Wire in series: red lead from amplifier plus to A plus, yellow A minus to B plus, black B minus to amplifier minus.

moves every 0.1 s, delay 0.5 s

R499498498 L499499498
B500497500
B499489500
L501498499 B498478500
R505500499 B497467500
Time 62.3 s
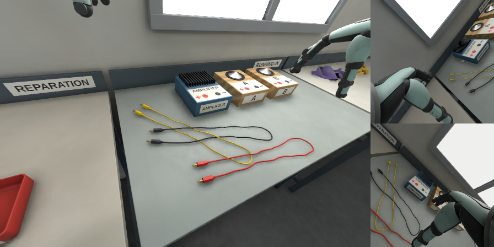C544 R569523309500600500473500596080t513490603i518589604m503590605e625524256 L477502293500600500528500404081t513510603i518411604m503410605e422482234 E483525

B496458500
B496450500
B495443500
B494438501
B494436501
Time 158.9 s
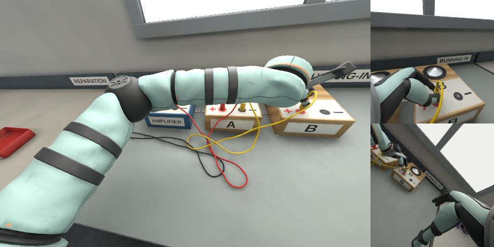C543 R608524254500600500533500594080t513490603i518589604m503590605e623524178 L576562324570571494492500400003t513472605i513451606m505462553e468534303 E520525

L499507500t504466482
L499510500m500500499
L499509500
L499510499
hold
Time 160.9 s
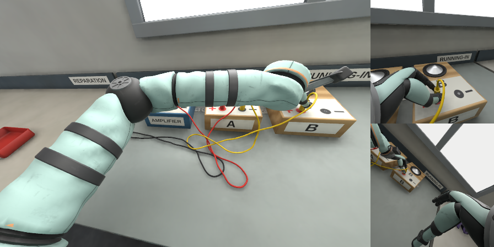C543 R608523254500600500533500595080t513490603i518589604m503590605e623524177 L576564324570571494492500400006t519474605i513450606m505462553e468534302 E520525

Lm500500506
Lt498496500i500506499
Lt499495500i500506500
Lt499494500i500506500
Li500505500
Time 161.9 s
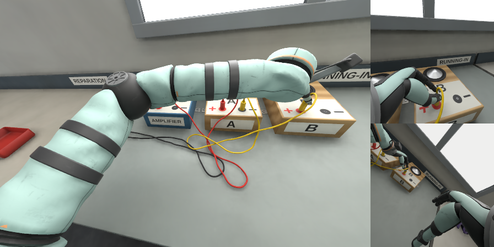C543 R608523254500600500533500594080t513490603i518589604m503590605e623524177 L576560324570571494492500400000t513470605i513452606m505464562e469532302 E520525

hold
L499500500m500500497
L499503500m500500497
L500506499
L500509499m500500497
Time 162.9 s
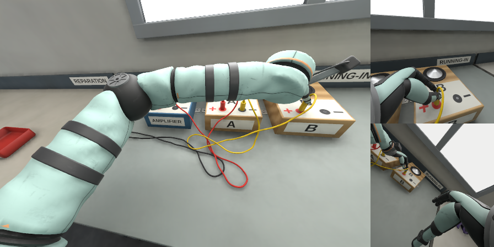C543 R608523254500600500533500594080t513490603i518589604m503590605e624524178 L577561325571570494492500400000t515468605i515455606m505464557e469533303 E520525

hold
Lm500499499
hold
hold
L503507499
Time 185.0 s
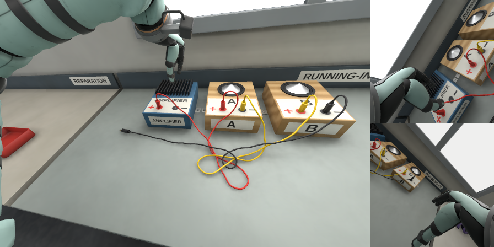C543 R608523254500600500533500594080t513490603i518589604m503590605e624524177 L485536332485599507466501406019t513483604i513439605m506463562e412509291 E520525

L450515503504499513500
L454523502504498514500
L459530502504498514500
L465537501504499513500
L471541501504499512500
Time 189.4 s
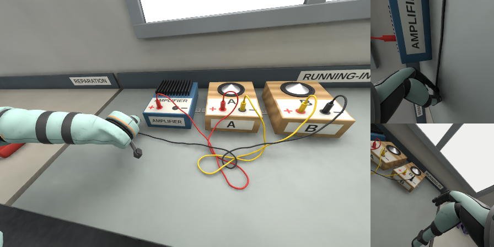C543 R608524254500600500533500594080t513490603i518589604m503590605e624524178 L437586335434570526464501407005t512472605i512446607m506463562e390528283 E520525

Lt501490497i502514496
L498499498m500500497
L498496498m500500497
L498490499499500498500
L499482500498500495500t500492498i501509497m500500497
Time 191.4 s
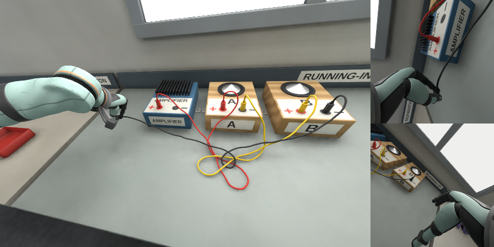C543 R608523254500600500533500594080t513490603i518589604m503590605e624524178 L437568334458589517462500407002t513471605i513450607m506463555e381523268 E520525

L500464500494501486500t502480492i504519492m500499499
L501461500493501484500i504520492
L505461501493501483500
L510463502493502482500
L517467504493502482500
L523471505493501483500
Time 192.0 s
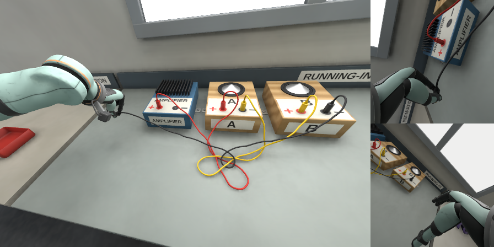C543 R608523254500600500533500594080t513490603i518589604m503590605e624524178 L437560334468594514462500408001t513471605i513450607m506463554e380523265 E520525

L528478505492501483500
L532486506492501483500
L534493507493501483500
L534498507493502483500e512496514
L534502506492502482500e511498513
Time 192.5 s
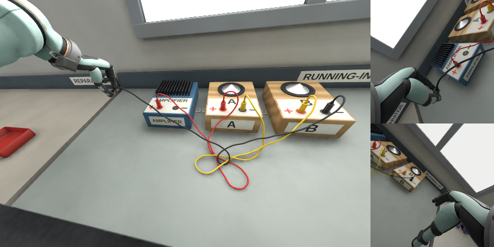C543 R608523254500600500533500594080t513490603i518589604m503590605e624524178 L444541336501600500459500409002t512471605i513451606m506462553e382520268 E520525

L535506506492501482500
L533512506492501483500
L530517506492501483500
L524522505493501484500
L518526504494501486500
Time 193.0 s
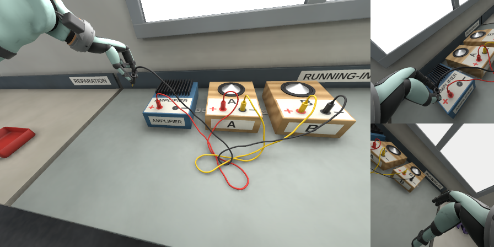C543 R608523254500600500533500594080t513490603i518589604m503590605e624524177 L463537339532594485457500410002t512471605i513451606m506462553e389519277 E520525

L512526502496500490500
L507522500498500495500t503483494i503516494m500500499
L503513499499500498500t503488496i502511496
Lt502490497i501509497
L500500499t501489496i500510497
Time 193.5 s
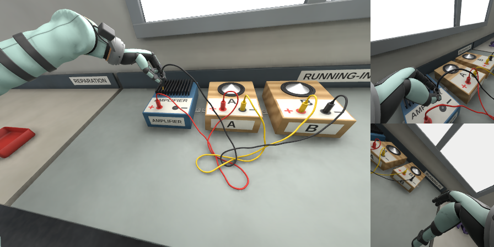C543 R608523254500600500533500594080t513490603i518589604m503590605e624524177 L480545342557576470454500411002t512471605i513451606m506462553e392524283 E520525

Lm500500501
L499499499
hold
hold
hold
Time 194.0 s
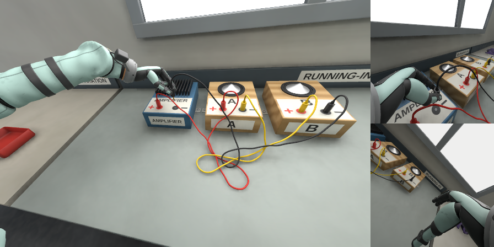C543 R608523254500600500533500594080t513490603i518589604m503590605e624524177 L484553343563571468454500411002t514471605i513450606m506462552e392526284 E520525

L501506501
L503513503
L502514501
L500511497
L499505496t499491498i502513496
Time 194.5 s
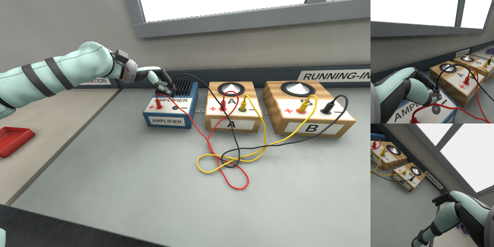C543 R608523254500600500533500594080t513490603i518589604m503590605e624524177 L484553343563571468454500411002t514470605i513449607m506462553e392526284 E520525

hold
hold
L500499499
hold
hold
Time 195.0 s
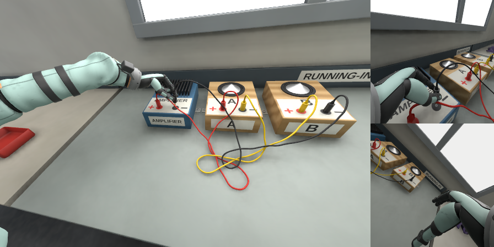C543 R608523254500600500533500594080t513490603i518589604m503590605e624524177 L484560343563571468454500411002t514470605i513449607m506462553e393528285 E520525

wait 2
L499499498
hold
L500501498
L500502498
L500503499
L498503498
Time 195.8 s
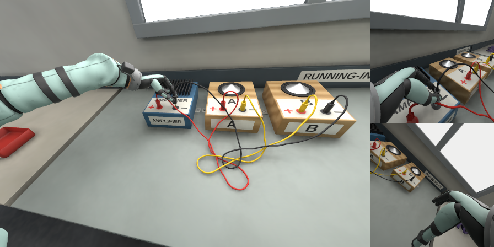C543 R608523254500600500533500594080t513490603i518589604m503590605e624524177 L484560343563571468454500411003t513472605i513451606m506462553e392528285 E520525

L497503497
Lt500488496i502513496
Lt501486495i503514495
Lt501485495i503516495
Lt501483494i503517493
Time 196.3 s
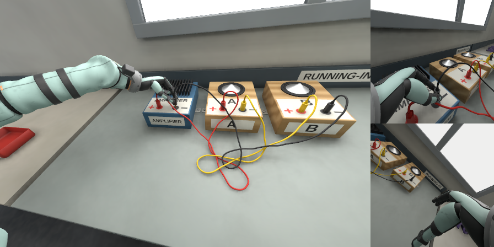C543 R608523254500600500533500594080t513490603i518589604m503590605e624524177 L484562343563571468454500411003t513472605i513451606m506462553e392529285 E520525

Lt501482493i502519492m500500499
Lt502477491i503524489
L500503499t503467484i504532482m499500500
L500506499t504465482i505534480
L499508499t504465481i506534479
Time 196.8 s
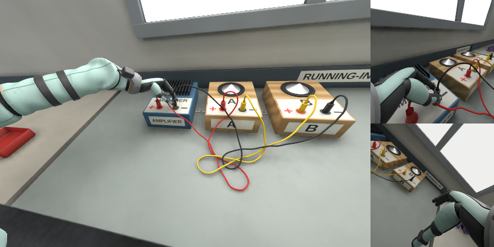C543 R608523254500600500533500594080t513490603i518589604m503590605e624524178 L484562342563571468454500411002t513471605i515451607m506462553e392529285 E520525

L499510500
L499511499
L500511499
L500511499
hold
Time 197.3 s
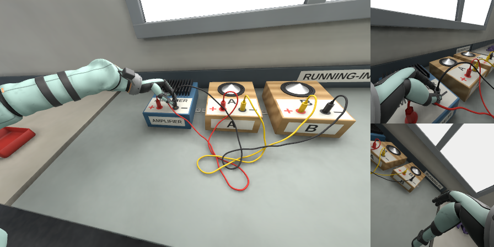C543 R608523254500600500533500594080t513490603i518589604m503590605e624524178 L484564343563571468454500411001t513470605i514452606m505462553e392529285 E520525

hold
hold
L500502498
L500499498
L500497498
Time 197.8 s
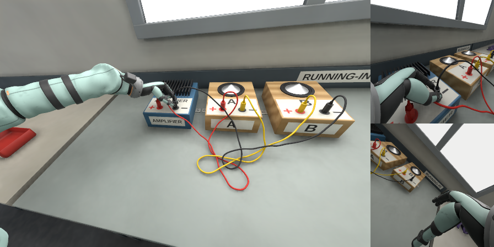C543 R608524254500600500533500594080t513490603i518589604m503590605e624524178 L484566343563571468455501411001t516470605i514451606m505462553e392530286 E520525

L500496498t502467482m501500500
Lt501476489i504525487m501500501
Lt499496497i501505496m500500504
Lt498511500i499490499m500501505
Lt499513500i499488499m500501507
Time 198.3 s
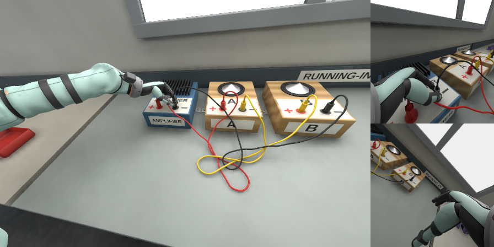C543 R608523254500600500533501595080t513490603i518589604m503590605e624524177 L484565342563571468455500411001t515470605i514451606m505462553e392530285 E520525

Lt499514500i499487500
Lt500508500i500493500m500501503
Lt500502500i500498500m500500502
Li500501500
hold
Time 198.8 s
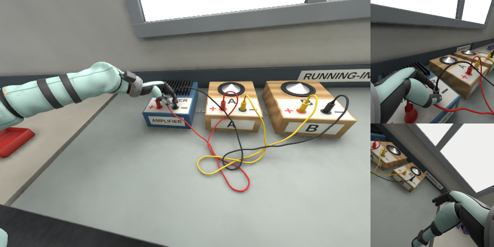C543 R608523254500600500533500595080t513490603i518589604m503590605e624524177 L484565342563571468454500411010t513476604i513445605m505463558e392530285 E520525

L500499499
L500500499
L499499499
L494491502
L487482504
L481473503e496492493
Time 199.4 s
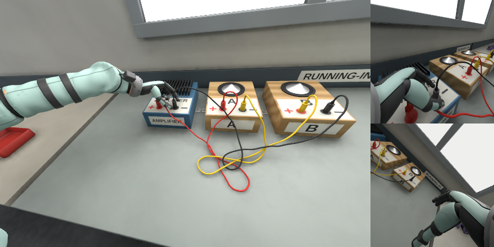C543 R608523254500600500533500594080t513490603i518589604m503590605e624524177 L484565342563571468454500411019t513483605i513439605m506463562e392530285 E520525

L478466500e494490490
L477461494e492490487
L477460488
L477459483
L479461480
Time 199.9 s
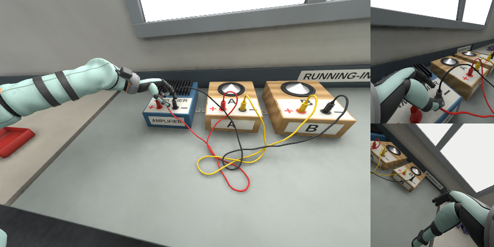C543 R608523254500600500533500594080t513490603i518589604m503590605e624524177 L480560344563571468454500411019t513483605i513439605m506463562e390528282 E520525

L481464479
L484468479
L487473482
L490479486
L494488493
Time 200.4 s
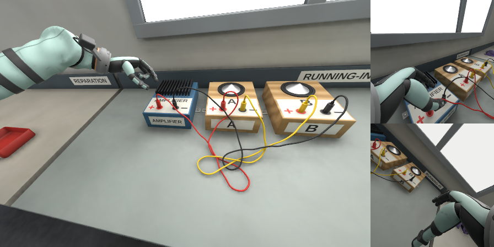C543 R608523254500600500533500594080t513490603i518589604m503590605e624524177 L468540339563571468455500411019t513483605i513439605m506463562e384523273 E520525

hold
L500499499
hold
hold
hold
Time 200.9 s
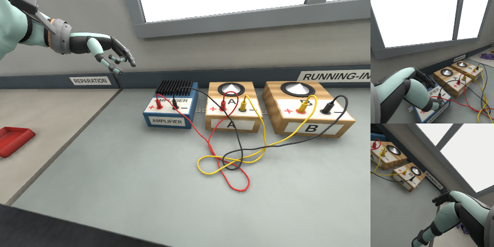C543 R608523254500600500533500594080t513490603i518589604m503590605e624524178 L460526330563571468455500411019t513483605i513439605m506463562e381522267 E520525

hold
hold
hold
hold
hold
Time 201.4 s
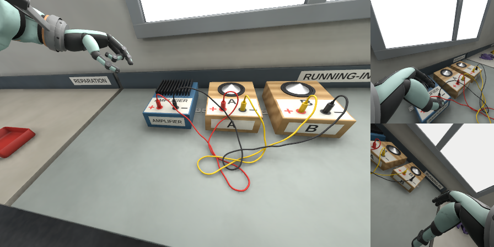C543 R608523254500600500533500594080t513490603i518589604m503590605e624524178 L460526330563571468454500411019t513483605i513439605m506463562e381522267 E520525

hold
hold
hold
hold
hold
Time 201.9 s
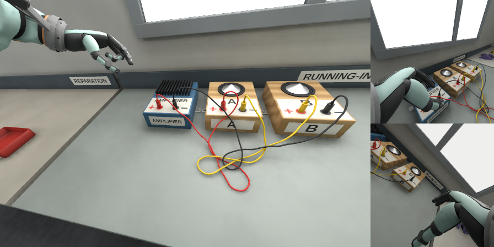C543 R608523254500600500533500594080t513490603i518589604m503590605e624524178 L460526330563571468454500411019t513483605i513439605m506463562e381522267 E520525

done
